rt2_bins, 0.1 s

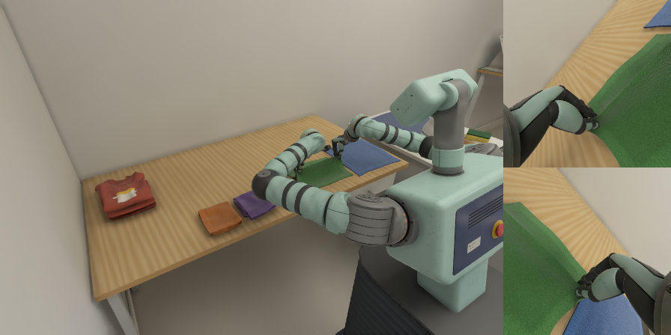R 614 -159 839, -2 0 -100, 100 1 -2, 0, tips 14 31 105, 18 42 105, 3 41 105. L 614 56 839, -2 -1 -100, -100 -1 2, 0, tips 13 -30 105, 18 -42 105, 3 -40 105. Base. Camera -200 691 1523, 74 -38 -55, -48 -88 -4

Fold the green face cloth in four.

0 127 128 136 128 129 126 255 128 128 128 128 128 128 128 128 128 127 128 135 128 129 127 255 128 128 128 128 128 128 128 128 128 128 128 128
